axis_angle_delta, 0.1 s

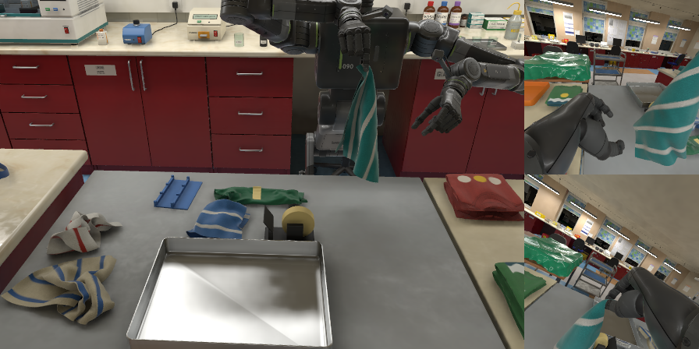R 501 -62 1195, 58 11 -81, 81 -9 57, 0, tips 15 42 125, 18 53 126, 7 45 63, -10 43 56, -22 42 51. L 473 112 1023, 20 -70 -69, -98 -13 -16, 31, tips 15 -15 124, 15 -79 126, 6 -44 74, -10 -40 66, -21 -39 60. Base. Camera 1579 -262 1520, -86 -4 -51, -5 100 0

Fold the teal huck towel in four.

right position: -0.2 -0.1 -0.1; rotation: 0.02 0.03 1.00 7.2; thumb: 0.2 1.6 -0.6; index: 0.2 -1.7 -0.7; middle: 0.0 0.0 0.0; ring: 0.0 0.0 0.0; little: 0.0 0.0 0.0
left position: 0.2 -0.4 -0.2; rotation: -0.94 0.23 -0.24 3.0; gripper: 3.2; thumb: -0.1 0.1 0.0; index: 0.0 0.0 0.0; middle: 0.0 -0.1 0.0; ring: -0.1 0.0 0.0; little: 0.0 0.0 0.0
base: 0.0 0.0 0.0
